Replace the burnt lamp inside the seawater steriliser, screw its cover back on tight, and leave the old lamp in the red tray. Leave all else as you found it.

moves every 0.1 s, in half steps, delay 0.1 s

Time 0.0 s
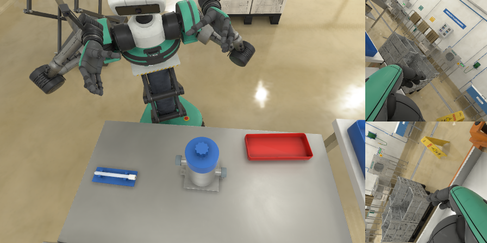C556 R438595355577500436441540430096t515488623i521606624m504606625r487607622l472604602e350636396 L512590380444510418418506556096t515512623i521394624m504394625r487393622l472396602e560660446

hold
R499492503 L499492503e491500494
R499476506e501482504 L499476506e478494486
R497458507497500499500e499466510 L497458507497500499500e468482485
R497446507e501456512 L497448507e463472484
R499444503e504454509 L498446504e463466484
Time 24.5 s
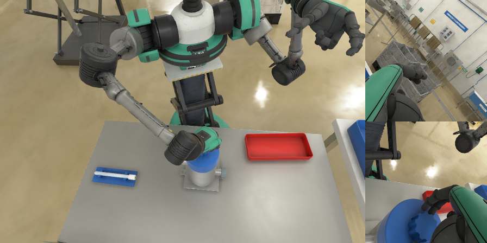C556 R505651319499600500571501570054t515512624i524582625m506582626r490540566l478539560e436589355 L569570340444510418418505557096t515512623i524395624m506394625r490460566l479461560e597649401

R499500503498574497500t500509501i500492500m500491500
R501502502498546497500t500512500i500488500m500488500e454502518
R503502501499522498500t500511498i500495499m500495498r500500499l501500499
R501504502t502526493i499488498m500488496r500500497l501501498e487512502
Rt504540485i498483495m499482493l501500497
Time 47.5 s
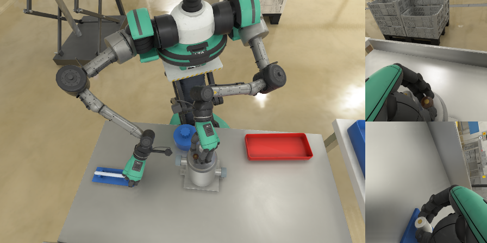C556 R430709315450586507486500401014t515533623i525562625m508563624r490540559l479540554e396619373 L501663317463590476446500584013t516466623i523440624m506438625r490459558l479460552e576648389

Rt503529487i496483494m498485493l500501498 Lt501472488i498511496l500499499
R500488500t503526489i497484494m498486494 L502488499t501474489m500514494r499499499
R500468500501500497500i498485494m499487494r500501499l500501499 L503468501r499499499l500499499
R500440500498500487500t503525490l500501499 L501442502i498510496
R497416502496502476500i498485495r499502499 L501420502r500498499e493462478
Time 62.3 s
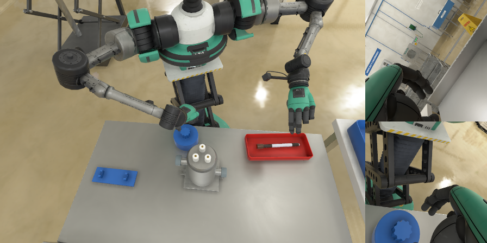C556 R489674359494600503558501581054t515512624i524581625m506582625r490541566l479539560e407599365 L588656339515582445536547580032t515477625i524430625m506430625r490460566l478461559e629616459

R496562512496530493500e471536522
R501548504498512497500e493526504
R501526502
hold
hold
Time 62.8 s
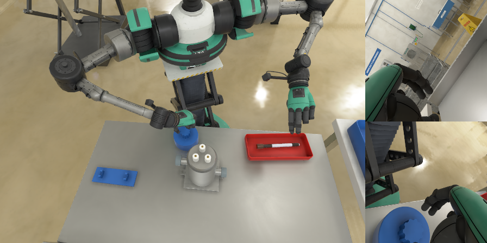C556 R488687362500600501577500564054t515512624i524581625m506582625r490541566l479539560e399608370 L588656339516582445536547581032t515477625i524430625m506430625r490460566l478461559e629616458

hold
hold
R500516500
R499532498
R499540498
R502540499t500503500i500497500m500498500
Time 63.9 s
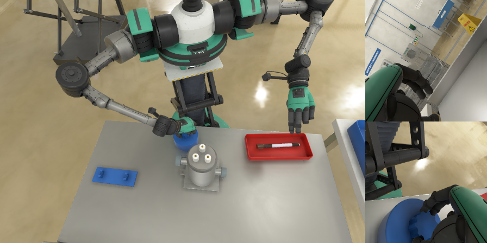C556 R488699362500600501577500564038t515520624i524572625m506573625r490541566l479539560e402612367 L588656339516582445536547581032t515477625i524430625m506430625r490460566l478461559e629616458

R499502498t504541484i498482495m500483493l501500497
Rt504541483i498480494m500481493r500500497
Rt504543482i497476493m499477492r500500497l501501497
Rt504541482i497477493
Rt503539484i497478494m499479493r500500497l500500498
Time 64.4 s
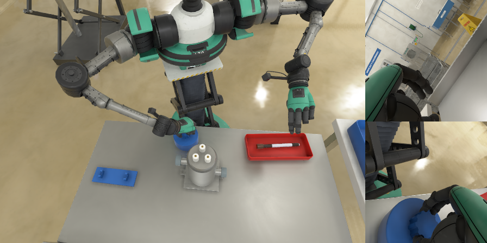C556 R488699362500600500577500564034t516523624i524572625m506573625r490540562l479539556e402612367 L588656339516582445536547580032t515477625i524430625m506430625r490460566l478461559e629616458

Rt503536487i498481495m500482494r500500497l500500498
Rt502532489i498483496m501484495l500500498
R500500500t502527492i498486497m501486496r500501497l500501498
R500494500500492500500t501524493i498487497m500487496l500501498
R500488500500484500500t501523494i498488497m499488496
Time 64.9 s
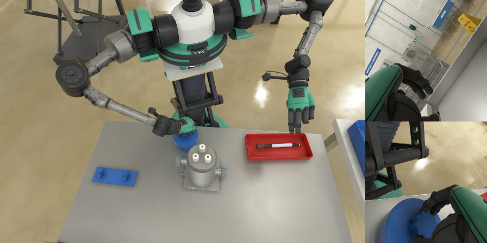C556 R488699362500600500577500564035t516523624i525572625m506573625r490540558l479540553e402612367 L588656339516582445536547580032t515477625i524430625m506430625r490460566l478461559e629616458

R500478500500476500500t501521494i498489497m499489496r499501499l500501499
R500472500498472501500m500489497
R500470500498470501500t501524493i498488497m500488496r499502499
R500470500500468500500t502529492i498486497m500486496
R500472500500468500500t502531490i498484496m500485495
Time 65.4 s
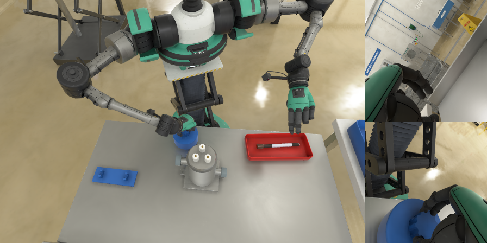C556 R488694362500600500561501579035t515522624i524571625m506573625r490542556l478541551e405611365 L588656339516582445536547580032t515477625i524430625m506430625r490460566l478461559e629616458

R500472500500470500500t502532490
R500472500500470500500t502531490
R500472500500470500500t503530490i498485496
R500472500500468500500
R500472500501468502500t503528491i498486496m500486495
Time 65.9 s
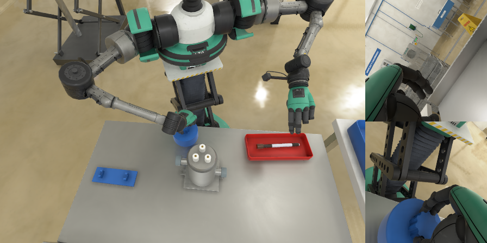C556 R488687362500600500536500593035t515522624i524571625m506573625r490543556l478541551e409608362 L588656339516582445536547581032t515477625i524430625m506430625r490460566l478461559e629616458

R501468497501464502500
R502464496500458500500
R504454492498448501500
R503446491498438501500m499486496
R504442488500434500500
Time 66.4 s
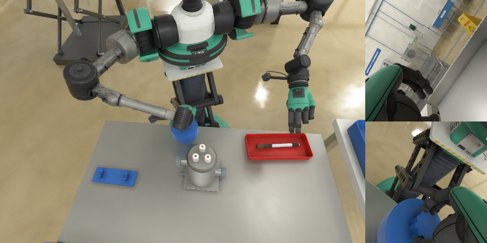C556 R488677361500600500499500600035t515522624i524571625m506573625r490543556l478541551e417605358 L588656339516582445536547581032t515477625i524430625m506430625r490460566l478461559e629616458

R504444488501432502500e552468485
R506442487499432503500
R507442488498434501500
R507440488498434501500e539456501
R505444489498434501500e540436510
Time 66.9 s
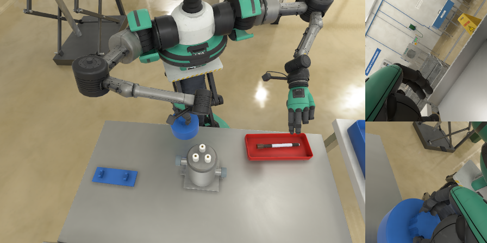C556 R490662357500600500440501580035t515522624i524571625m506573625r490543556l478541551e429597355 L588656339516582445536547581032t515477625i524430625m506430625r490460566l478461559e629617459

R505442489500434500500e536418522
R505442489501432502500e534410533
R504444488499432503500e529414541
R504446485498434501500e521422546
R507450481500434500500e512436543
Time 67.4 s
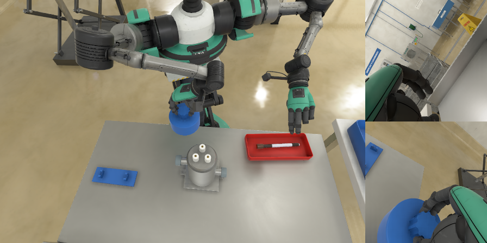C556 R491646354500600500404500529035t515522624i524571625m506573625r490543556l478541551e438576361 L588657339515582445536547581032t515477625i524430625m506430625r490460566l478461559e629616458

R508456480500432500500e506446542
R511462473498432501500e497466531
R513468470498434501500e487486516
R515472464500434500500t502527492i498486497e478498507
R517478460500432500500e473504503
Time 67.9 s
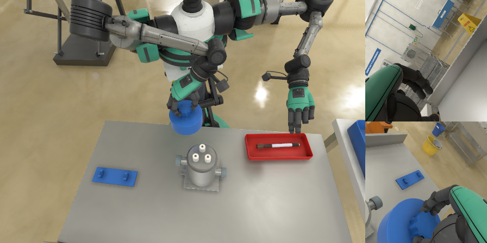C556 R494635348500600499405500468035t515522624i524571625m506573625r490543556l478541551e438565370 L588657339515582445536547581032t515477625i524430625m506430625r490460566l478461559e629617458

R519488456500432500500e473510499
R521492452500432500500e469514497
R522496450499432498500e466518496
R522500447499434498500t502526493i498487497m500487496e461530488
R522500447499434498500
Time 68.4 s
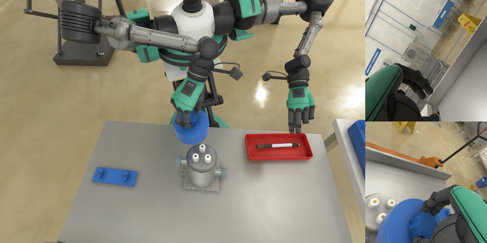C556 R499632334500600500448500414035t515522624i524571625m506573625r490543556l478541551e429569369 L588656339515582445536547580032t515477625i524430625m506430625r490460566l478461559e629616459

R522500447499432498500
R522504450499432498500t502525493
R518508455499434498500
R512522468499434498500
R508536483499436498500
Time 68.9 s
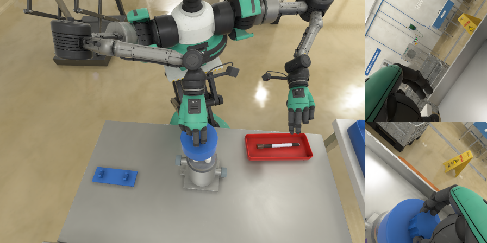C556 R504633321499600500502500400035t515522624i524572625m506573625r490543556l478541551e421577367 L588656339515582445536547581032t515477625i524430625m506430625r490460566l478461559e629616458

R504538495501448497500
R500530500501464497500e469526504
R498516501501480497500e482512505
hold
R501500502
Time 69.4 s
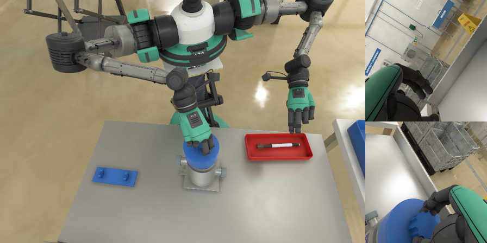C556 R505641319500600500543500409035t515522624i524572625m506573625r490543556l478541551e413585367 L588656339516582445536547581032t515477625i524430625m506430625r490460566l478461559e629616458

hold
hold
hold
R502516499
R503532498
R502534499
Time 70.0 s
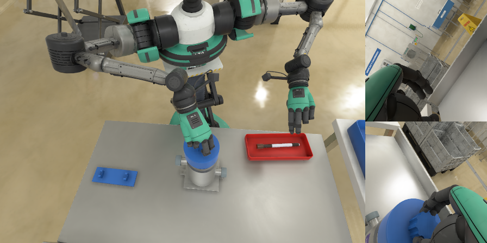C556 R505642319500600500543500410035t515522624i524572625m506573625r490543556l478541551e413585366 L588656339516582445536547580032t515477625i524430625m506430625r490460566l478461559e629616458

R500524500
R501518502
R501512502
R500506500
hold
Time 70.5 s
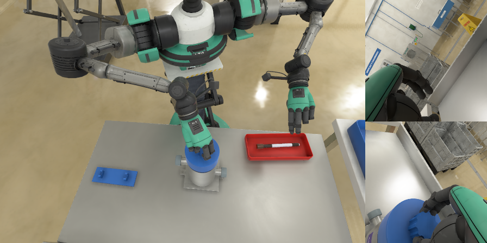C556 R506649319500600500543500410035t515522624i524571625m505573625r490543556l478541551e414588365 L588656339516582445536547581032t515477625i524430625m506430625r490460566l478461559e629616458

hold
R498504501500516500500
R497506502500536500500
R498506501501556502500e542478487
R498506501501574502500
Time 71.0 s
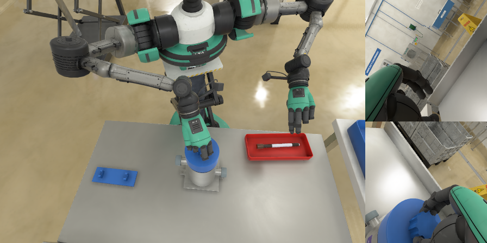C556 R506650319501600499526499404035t515522624i524572625m506573625r490543556l478541551e415587364 L588656339516582445536547581032t515477625i524430625m506430625r490460566l478461559e629616459

R498508501501592502500e582470479
R498508501503604501500e598476478
R497508502501608502500e601488479
R497508502501608502500e598502481
R497508502503610501500e590512484
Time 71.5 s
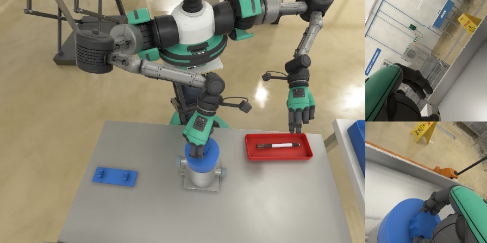C556 R506650318501600499434500425035t515522624i524571625m506573625r490543556l478541551e442581358 L588656339516582445536547581032t515477625i524430625m506430625r490460566l478461559e629616458

R498508504503610501500e587512490
R498508504503608501500t501526492e582510496
R498508504503608501500e566522495
R498508504503610501500
R498508504503610501500
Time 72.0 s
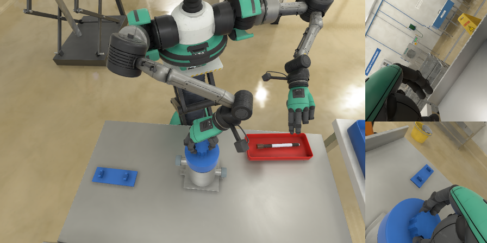C556 R506650318501600499400501506035t516522624i524571625m506573625r490543556l478541551e458583357 L588657339516582445536547581032t515477625i524430625m506430625r490460566l478461559e629616458

R499508506503608501500t501528492i498486496e526532492
R499508506502608499500m500487496e509526492
R501508504502608499500t501529491e491526489
R501508504502608499500
R501508504502608499500
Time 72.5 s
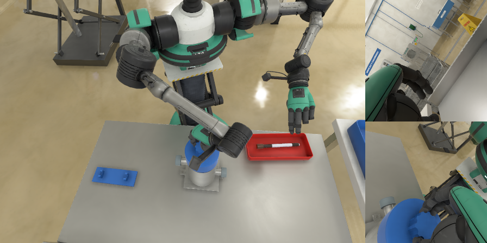C556 R505650318500600499451501587035t515521624i524570625m506572625r490543556l478541551e462591354 L588656339516582445536547580032t515477625i524430625m506430625r490460566l478461559e629616458

R501508504502608499500
R502508503502610499500t502531490
R502508503502610499500e408478510
R502508503502608499500e400478519
R502508503502608499500e392486526
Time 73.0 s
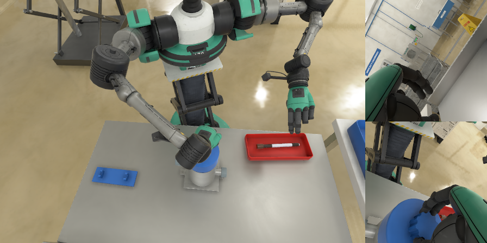C556 R505650319499600499547501588035t514521624i524570625m506572625r490543556l478541551e444590354 L588656339516582445536547580032t515477625i524430625m506430625r490460566l478461559e629616458

R502506503501610497500e391492531
R502506503499610498500e397498537
R501508502499610498500t505531491m500487496e411498540
R502508503501602497500t504524494i499490498m500490497
R502506503501564497500t501508498i499497499m500496499
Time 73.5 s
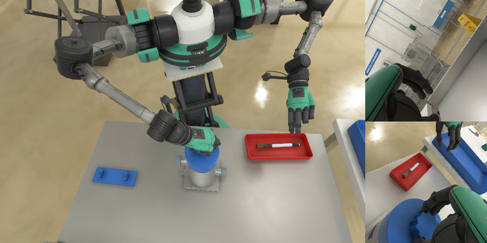C556 R505651319499600499600501507035t513521624i524570625m506573625r490543556l478541551e418587362 L588656339516582445536547580032t515477625i524430625m506430625r490460566l478461559e629616459

R501504502t500499500i500501500m500501500
R501502502t501499500i500501500
R498500501500498500500t501499500i500502500m500502500
R498498501500486500500t501499500i500503500m500502500
R498498501500468500500t501494500i500506500m500506500r500499501l500499501
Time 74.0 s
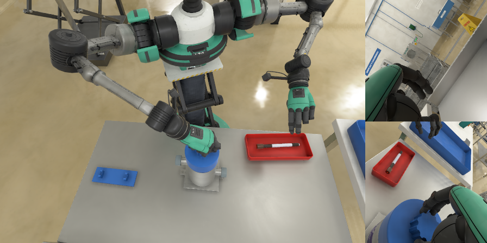C556 R505651319500600499600500491040t512519624i524572625m506575625r490543556l478541551e415583366 L588656339515582445536547581032t515477625i524430625m506430625r490460566l478461559e629616458

R499500498500436500500t502492500i500508500m500508500r500499502l500499504
R501500497500406500500t502494500m500505500r500498506l500499503
R501500497502390499500t502498500r500499504l501499506
R502500499503388501500r501497504
R502500499501388502500i500501501r501498503l501499504
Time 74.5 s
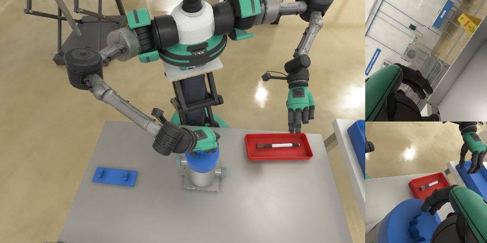C556 R505650319500600499579500561054t514512624i524580625m506582625r490541561l478540556e424593358 L588656339516582445536547581032t515477625i524430625m506430625r490460566l478461559e629616458

R502500499500388500500r500499503
R503500501500386500500e611508486
R503500501499386503500l500500501
R502500499498388504500r500501501e591490507
R500500500499388503500r500501501e579466517 Le500496500
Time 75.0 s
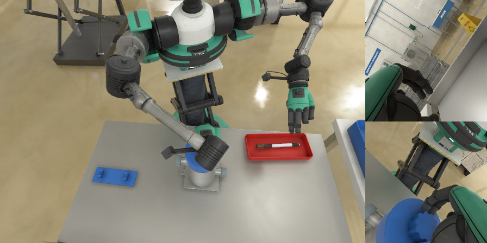C556 R506651319501600500486500599054t515512624i524581626m506582625r490539564l478539559e452597351 L588656339516582445536547581032t515477625i524430625m506430625r490460566l478461559e629617458

R501498502498388501500r500501501e559452523
R500498500497388502500r500500501
R497498499497388502500r500500501
R499498498498388501500e488458515
R500498500498388501500
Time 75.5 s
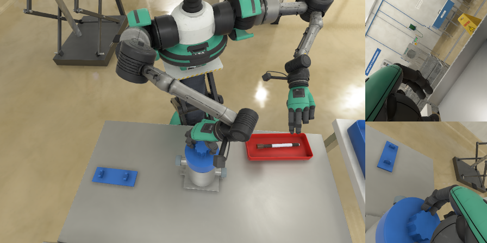C556 R506651319501600500408501538054t515512624i524581626m506582625r490540566l478539560e463588356 L588656339515582445536547580032t515477625i524430625m506430625r490460566l478461559e629616459

R500498500498388501500
R498498501498388501500
R498498501497388499500e435462517
R501498502499388498500
R499498503500390500500
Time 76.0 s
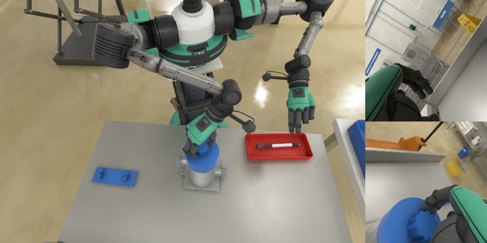C556 R506651319500600500421500439054t515512624i524581626m506582625r490540566l478539560e451578359 L588656339515582445536547580032t515477625i524430625m506430625r490460566l478461559e629616458

R498498501500390500500
R498500501500388500500e395510519
R498500501499388498500
R498500501499394498500t500503501i500497500m500498501
R499500498499422498500t500509501i500492500m500492501
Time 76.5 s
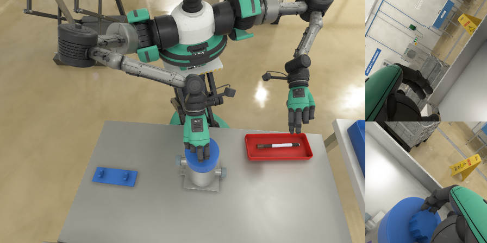C556 R506651319499600500513500401054t515512624i524581626m506582625r490540566l478539560e425578364 L588656339515582445536547580032t515477625i524430625m506430625r490460566l478461559e629616459

R499502498501452497500t500512500i500488499m500488500
R500504500502478499500t500506499i499497499m500497499
R500504500t502518496i499491498m500492497r500500498l501500498
Rt503532489i498484496m500486494r500500497
Rt505541483i498478494m500480493l501500497
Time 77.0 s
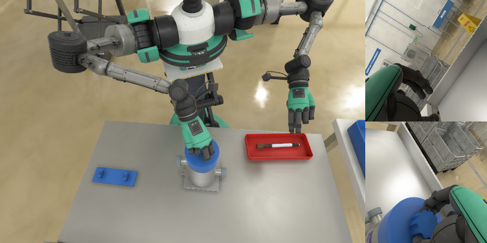C556 R505651319500600500543500410036t515522624i524574625m506574625r490540565l479539559e415584366 L588656339516582445536547581032t515477625i524430625m506430625r490460566l478461559e629616458

R500502500r500500497l501500497
Rt504540483i497476494m499478493r500500497
R500502500500508500500t504536486i497479495m499480494r500500497l500500498e506490501
R500502500500544500500t503533488i498480495m500482494r500500497l500500498e536476493
R500504500503586501500t503529490i498484496m500485495l500500498
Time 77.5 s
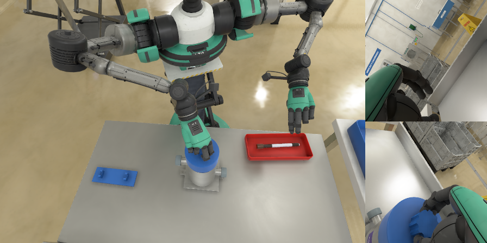C556 R505651319500600500538500407034t515524624i524573625m505574625r490540561l479539555e415583366 L588656339516582445536547580032t515477625i524430625m506430625r490460566l478461559e629616459

R500504500500606500500t502524493i498486497m500488497r500501497l500501498
R500504500500610500500t502520494i498488497m499489497l500501498e607472480
R500504500501612502500t502518496i498490498m500491498
R497504499501612502500t502516496r499501499l500501499
R498504501501612502500t502518496l500501499
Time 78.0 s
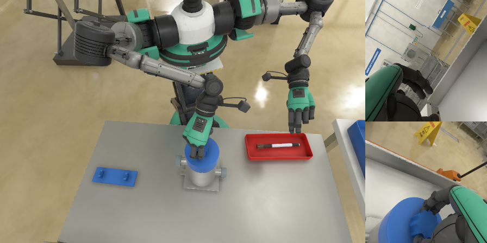C556 R506651319501600499445500416036t514523624i524573625m506574625r490541557l479540552e438576361 L588656339516582445536547581032t515477625i524430625m506430625r490460566l478461559e629616458

R498504501501610502500t502521494i499489497m500490497r500501499
R498504501501610502500t502524493i498487497m500489496r500501499l500501499e576528488
R497504502503610501500t503526492m500488496
R498504504503610501500t503529491i498486497m499487496r500502499
R498504504501610502500t503530491i498485497
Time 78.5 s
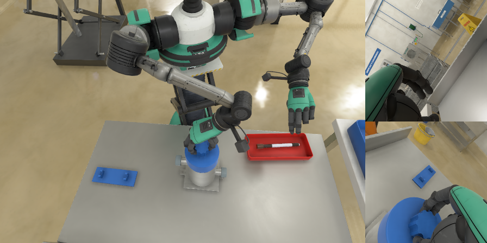C556 R506651318501600500400501502035t516522624i524572625m507573624r490542556l478542551e458582357 L588656339516582445536547581032t515477625i524430625m506430625r490460566l478461559e629616458

R498504504501612502500t502530490
R498504504500612500500t502529491
R499504503500610500500t501528492i498487497m500489497e492526491
R499504503502610499500t501526492i498488497m500490497
R499504503502610499500t501525493i498489497m500490498
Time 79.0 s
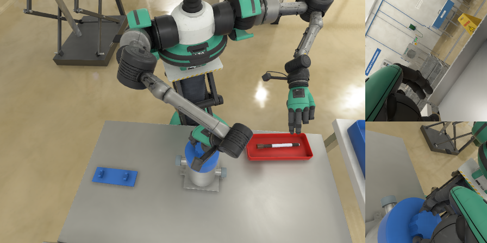C556 R506651318500600499449501586035t515522624i524572625m506572625r490543556l478542551e463592354 L588656339516582445536547581032t515477625i524430625m506430625r490460566l478461559e629616458

R499504506502610499500t501523494m500491498
R501504504502610499500t502523494i499490498e415488501
R501504504502610499500m500492498
R501504504502610499500t503523494i499491498
R501504504502610499500e391488524
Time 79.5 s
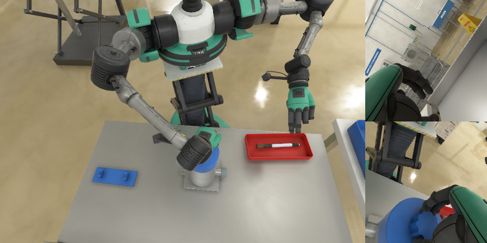C556 R505652319499600499546501589035t514521624i524571625m506572625r490543556l478542551e444591354 L588656339516582445536547580032t515477625i524430625m506430625r490460566l478461559e629616458

R501504504502610499500e390494532
R501504504502610499500e398494539
R501504504499610498500t504525493i498490498m500491497e411492543
R501502504499602498500t504521495i499492498m500492498e434484541
R501500504501566497500t502508499i500497500m500497500
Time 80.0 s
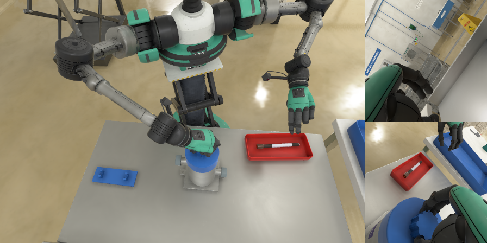C556 R505652319499600499600501509035t513522624i524571625m506573625r490543556l478542551e418588362 L588656339516582445536547580032t515477625i524430625m506430625r490460566l478461559e629616459

R502500503t501499500i501500500m500499500
R502498503502506499500t501498500i500501500m500501500
R501496504500500500500t501498500i500502500
R499496503500488500500t501498500i500503500m500502500
R500496500500470500500t501495500i500505500m500505500r500499501l500500501
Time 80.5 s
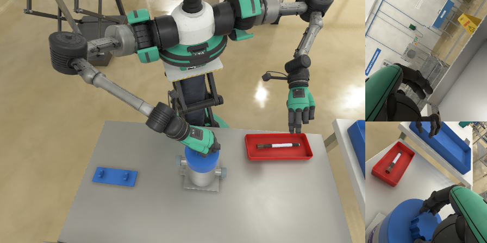C556 R505651319500600500600500492041t513518624i525573625m506575625r490543556l478542551e414586366 L588656339516582445536547580032t515477625i524430625m506430625r490460566l478461559e629617459

R499500498500438500500t502493500i499507500m500509500r500498504l500498504
R499502498500408500500t502495500i499506500m500506500l500499503
R499502496500392500500m500502500r500498506l500499504
R502500496500388500500r500500504
R502498499501388502500r500500504l501498504
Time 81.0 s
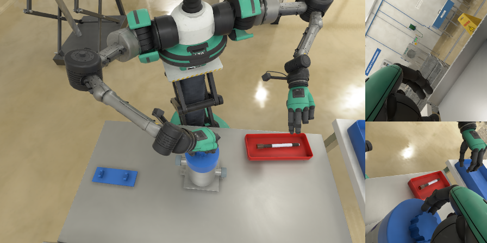C556 R505652319501600499580500559054t515512624i524580625m506582625r490541561l478541555e423594358 L588656339516582445536547581032t515477625i524430625m506430625r490460566l478461559e629617459

R501498502501388502500r500500503e614514473
R502500499499388503500l501499503
R502500499498388501500r500500502
R500500500499386503500r500500501e592494504
R500500500499386503500e582466515
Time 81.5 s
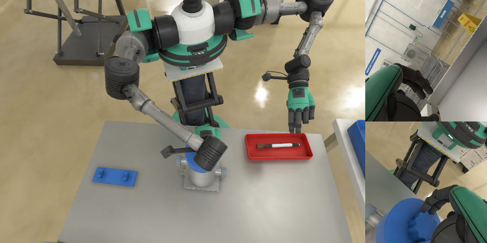C556 R506652319502600500489500599054t515512624i524581625m506581625r490541565l479539559e451598351 L588656339516582445536547581032t515477625i524430625m506430625r490460566l478461559e629616458

R500498500498388504500e565452522
R500498500497388502500
R499498498498388501500e510462515
R499498498498388501500
R500498500498388501500
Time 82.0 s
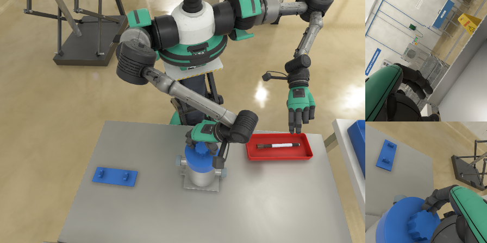C556 R506652319501600500408501540054t515512624i524581625m506581625r490541566l479539559e463589355 L588656339515582445536547581032t515477625i524430625m506430625r490460566l478461559e629616459

R500496500498388501500
R500498500498388501500e448458515
R498498501497388499500
R498498501499390498500
R498498501500390500500e415482516
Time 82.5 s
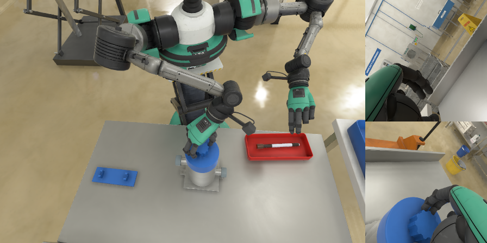C556 R506651319500600500420500440054t515512624i524581625m506581625r490541566l479539559e451579359 L588656339515582445536547580032t515477625i524430625m506430625r490460566l478461559e629617459

R498500501500390500500
R499498503500388500500
R501498502499388498500
R500500500499392498500t500503500i500498500m500498500e400532523
R497502499499418498500t500508500i500492500m500492500
